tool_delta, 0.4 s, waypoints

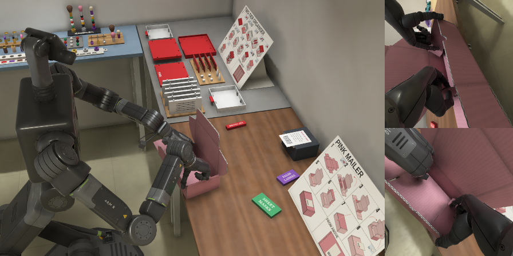R 21 1231 1136, -9 99 -14, 78 15 60, 62, tips 16 -7 123, 15 97 126, 6 44 74, -10 40 66, -22 39 60. L -7 1262 1314, 42 84 36, -65 0 76, 0, tips 16 -36 107, 19 -50 108, 6 -46 62, -10 -43 56, -22 -42 51. Base. Camera 2088, 1 65 76, 100 -1 0

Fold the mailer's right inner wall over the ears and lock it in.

R485497503501500471493t498502500i499498500m499500500r501500500l500500500 L507501508499501501500t504480488i504516488m500501501r500500500l501501501 B500500500
